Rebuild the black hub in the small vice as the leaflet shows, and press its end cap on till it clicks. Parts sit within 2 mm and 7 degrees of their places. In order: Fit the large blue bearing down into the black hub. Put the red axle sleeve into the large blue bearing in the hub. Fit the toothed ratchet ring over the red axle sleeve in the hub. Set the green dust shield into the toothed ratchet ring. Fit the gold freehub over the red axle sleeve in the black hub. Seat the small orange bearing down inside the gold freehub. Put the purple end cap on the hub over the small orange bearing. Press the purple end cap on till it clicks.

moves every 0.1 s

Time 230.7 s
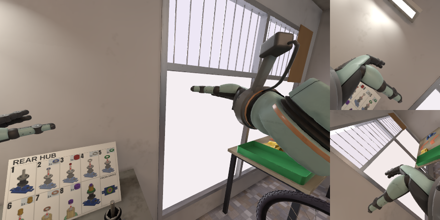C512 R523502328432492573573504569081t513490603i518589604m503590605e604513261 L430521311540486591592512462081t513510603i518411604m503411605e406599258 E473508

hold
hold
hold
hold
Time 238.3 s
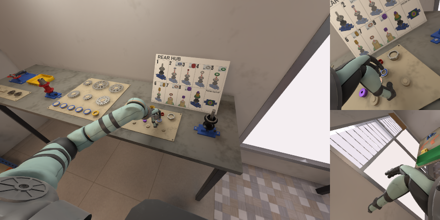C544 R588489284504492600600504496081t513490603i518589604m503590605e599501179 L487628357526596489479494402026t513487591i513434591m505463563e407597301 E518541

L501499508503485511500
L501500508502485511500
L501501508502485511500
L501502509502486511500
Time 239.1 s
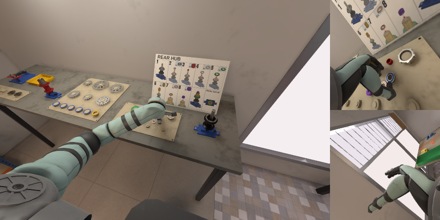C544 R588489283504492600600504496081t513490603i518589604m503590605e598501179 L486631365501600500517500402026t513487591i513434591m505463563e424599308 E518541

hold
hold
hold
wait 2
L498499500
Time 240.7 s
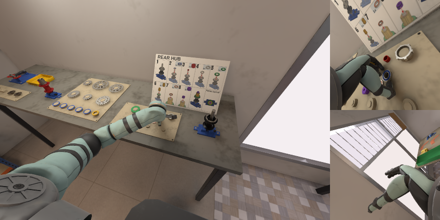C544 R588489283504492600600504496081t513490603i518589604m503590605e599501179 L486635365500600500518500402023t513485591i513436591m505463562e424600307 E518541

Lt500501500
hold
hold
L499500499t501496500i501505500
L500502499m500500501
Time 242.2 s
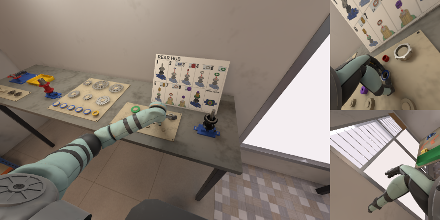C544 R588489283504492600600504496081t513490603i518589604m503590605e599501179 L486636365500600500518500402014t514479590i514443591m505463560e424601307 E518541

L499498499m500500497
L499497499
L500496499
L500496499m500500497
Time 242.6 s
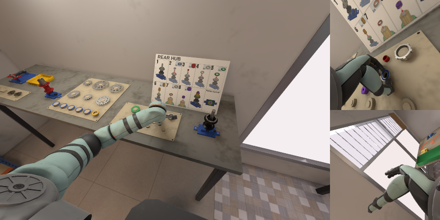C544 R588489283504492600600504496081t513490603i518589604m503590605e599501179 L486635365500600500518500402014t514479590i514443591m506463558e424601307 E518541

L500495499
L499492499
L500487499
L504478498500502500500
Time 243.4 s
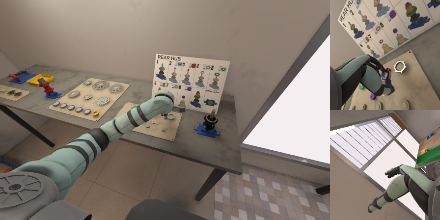C544 R588489283504492600600504496081t513490603i518589604m503590605e599501179 L498618362500600500508500400013t514479590i514443591m506463555e432598311 E518541

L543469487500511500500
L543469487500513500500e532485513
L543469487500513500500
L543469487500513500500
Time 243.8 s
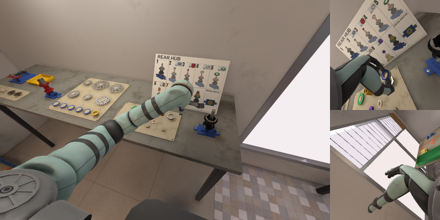C544 R588489283504492600600504496081t513490603i518589604m503590605e598501179 L517605356500600500489500401013t514479590i514443591m506463555e446592316 E518541

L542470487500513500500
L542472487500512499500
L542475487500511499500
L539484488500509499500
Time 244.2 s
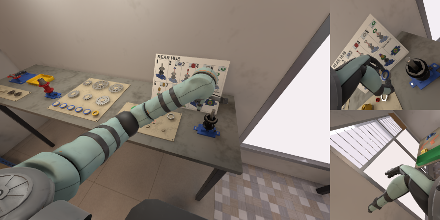C544 R588489283504492600600504496081t513490603i518589604m503590605e598501179 L536594351499600500471500404013t514479590i514443591m506463555e461584318 E518541

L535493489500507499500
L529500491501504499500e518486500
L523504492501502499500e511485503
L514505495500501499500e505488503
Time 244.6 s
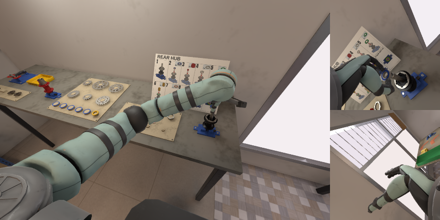C544 R588489283504492600600504496081t513490603i518589604m503590605e598501179 L549595347500600500466500406013t514479590i514443591m506463555e470577318 E518541

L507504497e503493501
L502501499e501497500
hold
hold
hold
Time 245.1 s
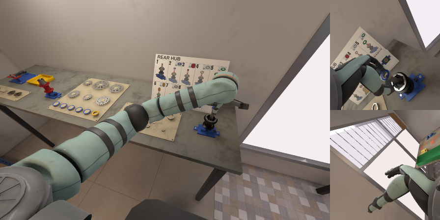C544 R588489283504492600600504496081t513490603i518589604m503590605e598501179 L550596347500600500466500406013t514479590i514443591m506463555e471576318 E518541

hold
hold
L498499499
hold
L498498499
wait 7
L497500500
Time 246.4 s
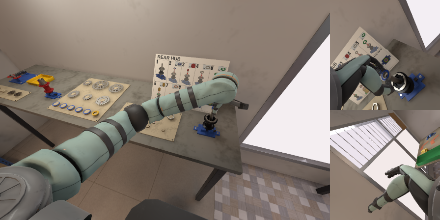C544 R588489283504492600600504496081t513490603i518589604m503590605e598501179 L550596347500600500466500406013t514479590i514443591m506463555e471576319 E518541

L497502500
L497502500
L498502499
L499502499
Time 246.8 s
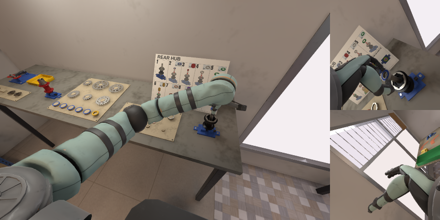C544 R588489283504492600600504496081t513490603i518589604m503590605e598501179 L549598347500600500466500406013t514479590i514443591m506463555e470577318 E518541

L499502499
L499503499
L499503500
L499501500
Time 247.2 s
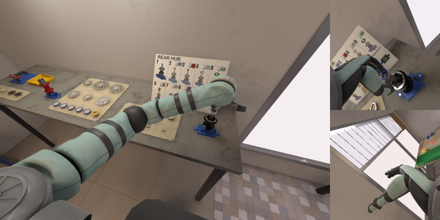C544 R588489283504492600600504496081t513490603i518589604m503590605e598501179 L550599348500600500466500406013t514479590i514443591m506463555e470577319 E518541

hold
L499499500
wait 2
Lt500499500m500499499
L499498500i500501500m500500499
Lt500501500i500499500m500501500
L499497500t500501500m500501501
L498496500t500502500i500498500
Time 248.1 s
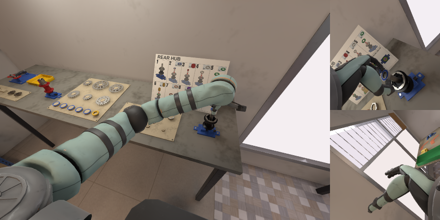C544 R588489283504492600600504496081t513490603i518589604m503590605e598501179 L550599348500600500466500406015t514480590i514442591m506464555e470577319 E518541

L498494499t500503500i500497500
L499489499t499506500i499494500m500500501
L499486498t499507500i499493500m500500504
L498485498502500500500t499505500m500500505
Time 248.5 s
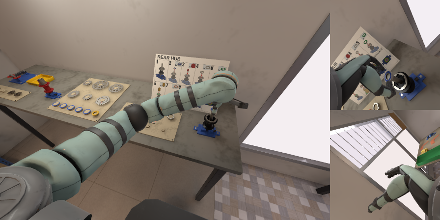C544 R588489283504492600600504496081t513490603i518589604m503590605e598501179 L549595347500600500466500406023t513486591i514436591m506464556e470575319 E518541

L498486498503500499500m500500505
L499491498502500499500
L499496499m500500502
hold
hold
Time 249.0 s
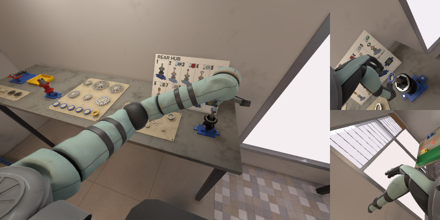C544 R588489283504492600600504496081t513490603i518589604m503590605e598501179 L549592347501600503466503406027t513488591i513434591m506464562e471574319 E518541

hold
Lt501501503i500497505m499500504
Lt502507509i501490511m499495519
Lt502514513i502482513m499480536
Lt500518509i504482507m500454537
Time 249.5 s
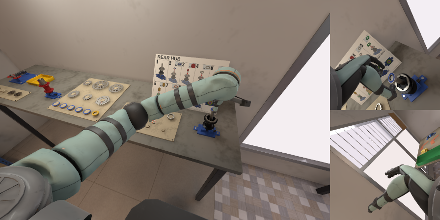C544 R588489283504492600600504496081t513490603i518589604m503590605e598501179 L549592347501600503466503406041t515495599i514422603m504460582e471574319 E518541

Lt499515504i505492502m499452524
Li505497500m502467507
Lt499505500m501484500
Li502496499
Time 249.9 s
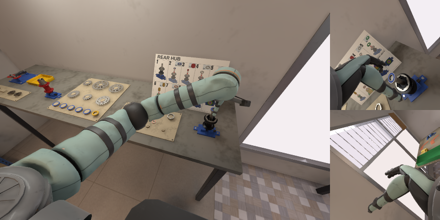C544 R588489283504492600600504496081t513490603i518589604m503590605e598501179 L549592347501600503466503406081t514510603i519413605m505413605e471574319 E518541

hold
Lt499497501i500505501m500503500
Lt499491501i500511501m500509500
Lt500486501i500512500m500512500
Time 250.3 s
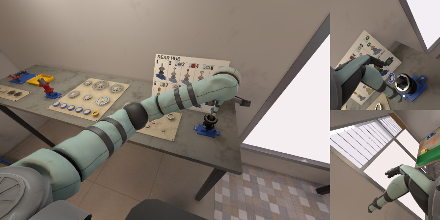C544 R588489283504492600600504496081t513490603i518589604m503590605e598501179 L549592347501600503466503406079t513508604i520417606m505414605e471574319 E518541

Lt500487500m500512500
Lt500489500i500508499m500512500
Lt500488500i500511500m500512500
Lt500486500i500513500m500512500
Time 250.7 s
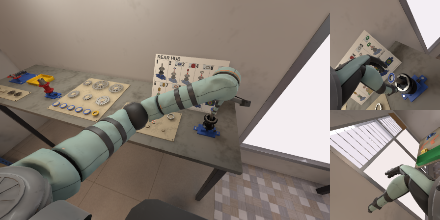C544 R588489283504492600600504496081t513490603i518589604m503590605e598501179 L549592347501600503466503406050t513492605i520430605m505429605e471574319 E518541

Lt500488500i500512500m500512500
Lt500490500i500512500m500512500
Lt500490500i500512500m501512500
Lt500490500i500508500m501506500
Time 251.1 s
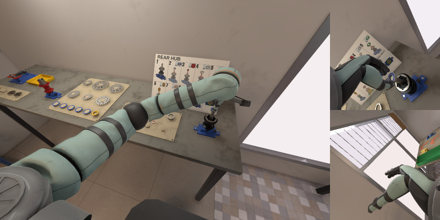C544 R588489283504492600600504496081t513490603i518589604m503590605e598501179 L549592347501600503466503406022t513479605i520445605m505444606e471574319 E518541

Lt500496500i500505500m500506500
Lt500496500i500503500
Lt500495498i500503499m500504498
Lt502480492i498511496m499510495
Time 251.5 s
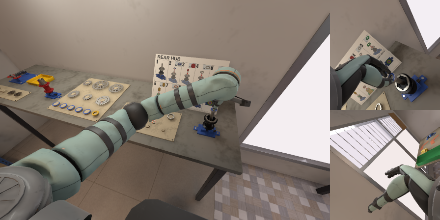C544 R588489283504492600600504496081t513490603i518589604m503590605e598501179 L549592347501600503466503406009t513472604i520450605m505450605e471574319 E518541

Lt500495498i500502499m500503499
Lt501488495i499506498m500506498
Lt502488495i499506498m500505498
hold
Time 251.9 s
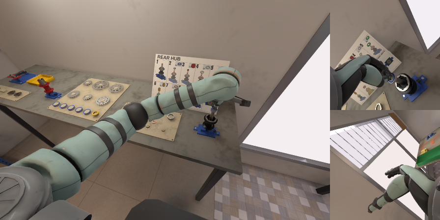C544 R588489283504492600600504496081t513490603i518589604m503590605e598501179 L549592347501600503466503406000t513461601i519455604m505456603e471574319 E518541

Lt499510504i501496502m500494503
hold
L498499499m500495502
L499501499i500498500
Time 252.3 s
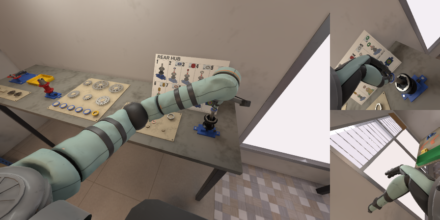C544 R588489283504492600600504496081t513490603i518589604m503590605e598501179 L549592347501600503466503406006t512469604i520452606m505451605e470574319 E518541

L499504499
L499505499
L498505499
L498507500t501499500
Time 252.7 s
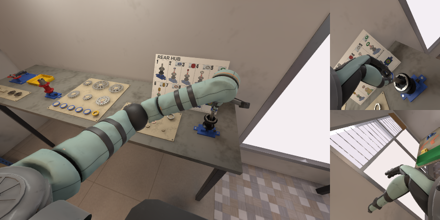C544 R588489283504492600600504496081t513490603i518589604m503590605e598501179 L550593347501600503466503406008t512471605i520451605m505451605e470575319 E518541

L498509501
L499511501
L499513502
L499515502
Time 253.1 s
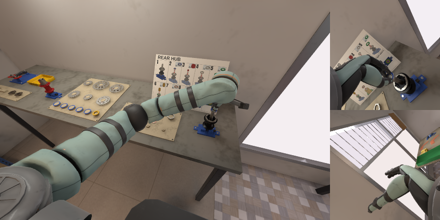C544 R588489284504491600600504496081t513490603i518589604m503590605e599501180 L550594348502600504466504406008t512471605i520451605m505451605e471576320 E518541

L499516502
L499515502m501499501
Li501500501
hold
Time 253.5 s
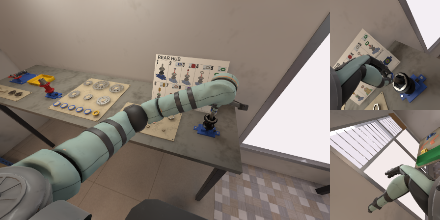C544 R588489284504491600600504496081t513490603i518589604m503590605e599501180 L550595348502600504466504406008t512471605i520451605m506451605e471577320 E518541

hold
Li500499501m500499502
Lt501501500i500496501m500496502
L499513501501500500500i500495501m500495502
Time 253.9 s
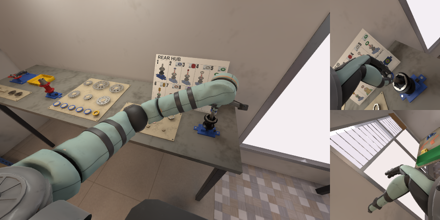C544 R588489284504491600600504496081t513490603i518589604m503590605e599501180 L550595348502600504466504406008t512472605i520452605m506451605e471577320 E518541

L499514501503500499500t501501499i500494500m500494501
L499516502t502502500m500494502
L499519503500500500500i500494501m500494502
L499521503t502503501m500494503
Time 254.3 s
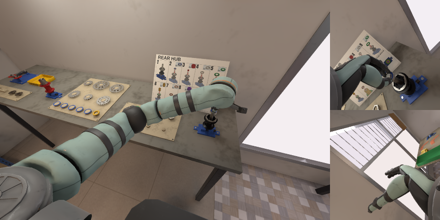C544 R588489283504491600600504496081t513490603i518589604m503590605e599501181 L550596348504600508466509406009t512471603i520449604m505449604e470578320 E518541

L499523504t501502501i500496501m500497502
L499524504499500501500t501492498i500503499m500504499
L499525503t502483493i499509497m500509496
L499525503t504474488i498513496m499513494
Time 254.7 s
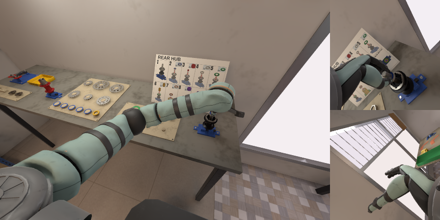C544 R588489283504491600600504496081t513490603i518589604m503590605e599501181 L550601348504600508466509407009t512471603i520449604m505450604e469580319 E518541

L499526503t504473487
L499529504t504472486i498513495
L500530504t504476489i498512496
L500530505t503480492i498510497m502507497
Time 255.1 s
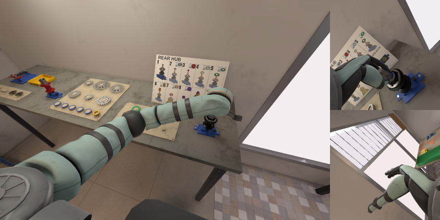C544 R588489284504491600600504496081t513490603i518589604m503590605e599501181 L550605348504600509466509407006t511469603i521449604m503452603e469582319 E518541

L500529505t503485494i498507498m502505498
L500527504t503489497i498504499m502503499
L500526504t502493498i499502500m501502500
Lt502495499i499502500m501502500
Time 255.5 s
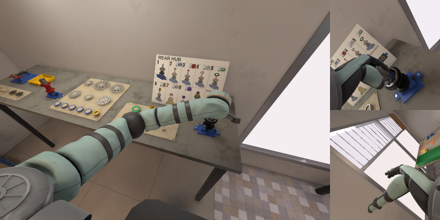C544 R588489284504491600600504496081t513490603i518589604m503590605e599501181 L550608349504600509466509407007t511470603i520450603m505451603e468583319 E518541

Lt503491497i499503500m500503499
Lt503484494i498506499m500506498
Lt505476489i498510497m500510496
Lt506469484i497514495m500514494
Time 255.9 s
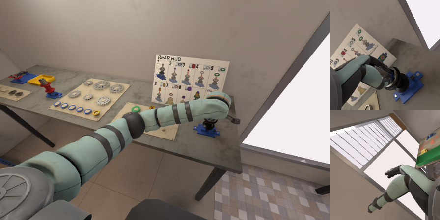C544 R588489284504491600600504496081t513490603i518589604m503590605e599501181 L550609348504600508466509406008t511471603i520451603m505451603e468584318 E518541

L500517504i497513495
L500516504t505471486i497512496m500512495
L500516504t504476489i498509497m499510496
L499516503t503482493i498506499m499507498
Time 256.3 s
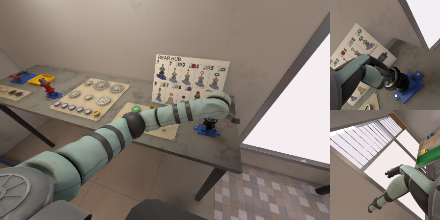C544 R588489284504491600600504496081t513490603i518589604m503590605e599501181 L550609348503600508466509406007t511471603i520451603m505451603e468583318 E518541

Lt502487496i499503500m500504499e496503500
L499516502t502491498i499502500m500502500
Lt502494499i500500501m501500501
L500516502t502496500i500500501
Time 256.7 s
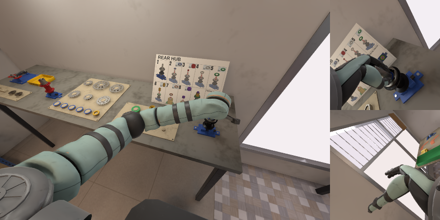C544 R588489283504491600600504496081t513490603i518589604m503590605e599501181 L550608348503600508466509406008t511471603i520450604m505451604e468583318 E518541

L500516503t502495499
Lt502494498i499501500m500501500
hold
Lt502495498
L499516503t503490497i499503500m500503499
Lt504481493i499507498m500507497
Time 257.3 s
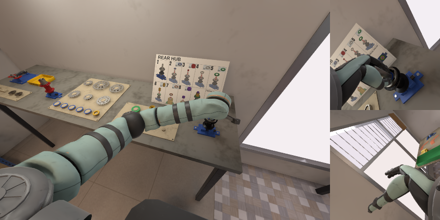C544 R588489283504491600600504496081t513490603i518589604m503590605e599501181 L550609348504600508466509407008t511471603i520450604m505451603e468583318 E518541

L499515503
L499510503t501494498i500502499m500502499
L499504503t500501500i500499500m500499500
L499491502t500502500m500498500
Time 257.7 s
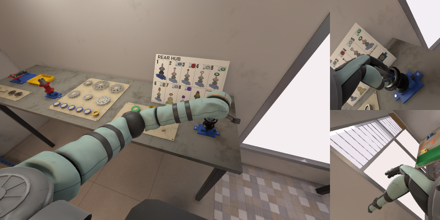C544 R588489283504491600600504496081t513490603i518589604m503590605e598501180 L550608348503600507466508406010t511472603i520449604m505451603e467583318 E518541

L499477501i500498500
L498470499499500499500i500499500
L497470498497500497500i500501500
L497474498494500495500
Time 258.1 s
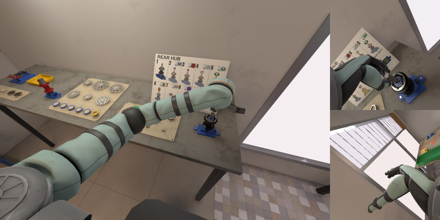C544 R588489283504491600600504496081t513490603i518589604m503590605e598501179 L549597347506600504466505406012t511474603i520449604m505449603e468579318 E518541

L498479500492500494500
L498485501494500496500m500499500
L498490500497500498500t501502501i500497501m500497501
Li500496502m501496502
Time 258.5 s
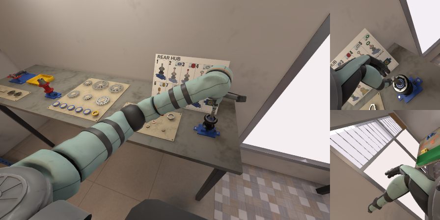C544 R588489283504492600600504496081t513490603i518589604m503590605e598501179 L549591347511599496466500406014t511474604i520448604m505447604e468577319 E518541

L499498499t501503501
Li500497501
hold
Lm500499500
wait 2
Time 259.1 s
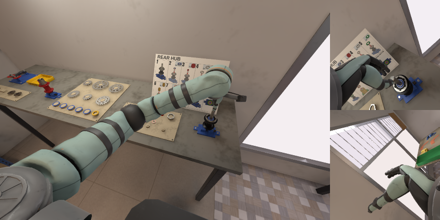C544 R588489283504492600600504496081t513490603i518589604m503590605e598501179 L549591347511599496466500406019t512477604i520445606m506444605e468577319 E518541

hold
hold
L495501501499500498500t501506500i500494500m500495500
L489504504499500497500t501511500i500489500m500489500
L481509508499499495500t500511500i500489500m500489500
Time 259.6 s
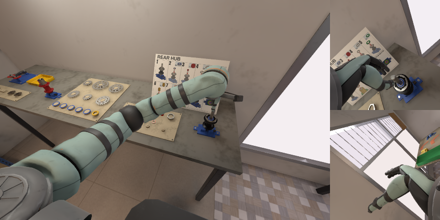C544 R588489283504492600600504496081t513490603i518589604m503590605e598501179 L547592348513599495466500406029t513481604i520440606m506440605e465578320 E518541

L474512512497498492500e467516502
L467515515496497488500t500504500
L463517516495497485500
L462518517495497484500
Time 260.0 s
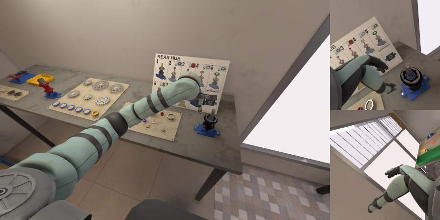C544 R588489283504492600600504496081t513490603i518589604m503590605e598501179 L535599354530595491470500405043t512489604i520433606m506433605e448587319 E518541

L463519517495497484500
L463519517496497486500
L464519517497497490500
L465518517499497500500
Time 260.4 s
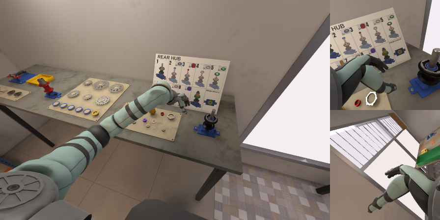C544 R588489283504492600600504496081t513490603i518589604m503590605e599501179 L520607362549586487474500403044t513489604i520433606m506432605e431596312 E518541

L468516516502497510500
L471515514503497515500
L474514513504497516500
L475513512504498517500
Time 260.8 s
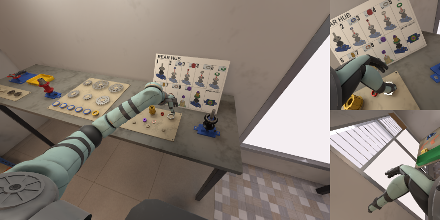C544 R588489283504492600600504496081t513490603i518589604m503590605e599501179 L507615369533594492478499402044t513489604i520433606m506432605e425594312 E518541

L476513511504498517500
L477514511504497516500
L478515511503497515500
L481515509502498512500
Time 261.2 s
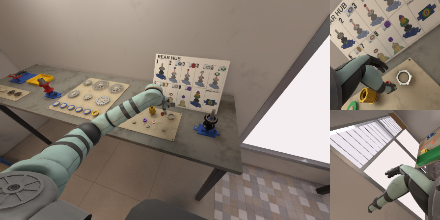C544 R588489283504492600600504496081t513490603i518589604m503590605e599501179 L496622374509600498482499402044t513489604i520433606m506432605e425592313 E518541

L485513507502499509500
L489509504502499505500
L494505502501499503500
hold
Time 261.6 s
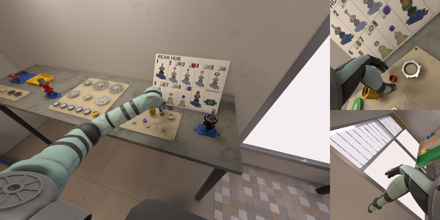C544 R588489283504492600600504496081t513490603i518589604m503590605e599501179 L491627377500600500484500401044t513489604i520433606m506432605e424592313 E518541

L499499499
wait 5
L500498499
hold
hold
L500503499t500496500i500503500m500503500
L500507499t500494500i500505500m500505500
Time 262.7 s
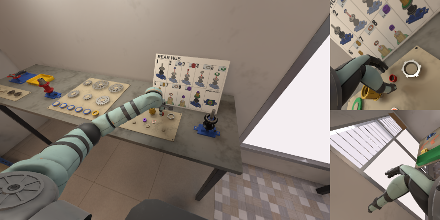C544 R588489283504492600600504496081t513490603i518589604m503590605e599501179 L490628377500600500484500401043t513488604i520433606m506433605e424593313 E518541

L500508499i500505500
L500506499t500495500i500506500m500505500
L500504499t500496500i500506500m500505500
L500502499t500496500i500506500m500505500
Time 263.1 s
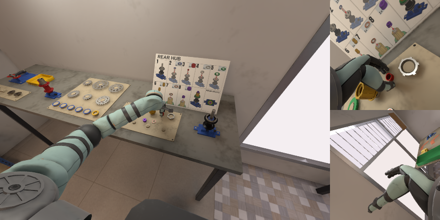C544 R588489283504492600600504496081t513490603i518589604m503590605e599501179 L491631377500600500484500401030t513482604i520440606m506439605e425594312 E518541

Lt500496500i500506500m500505500
Lt500496500i500506500m500505500
Lt500496500i500506500m500505500
Lt500496500i500506500m500505500
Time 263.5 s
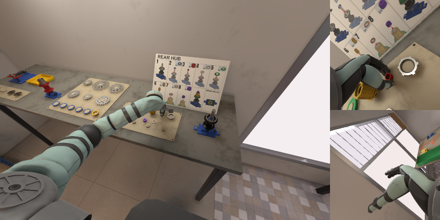C544 R588489283504492600600504496081t513490603i518589604m503590605e599501179 L491631376500600500484500401019t513478605i520447606m505445605e425594312 E518541

Lt500496500i500506500m500505500
L499498499t500501500i500502499m500505500
L499494499t500498500i500503499m500501500
L500487499t501493498i499504498m500501499
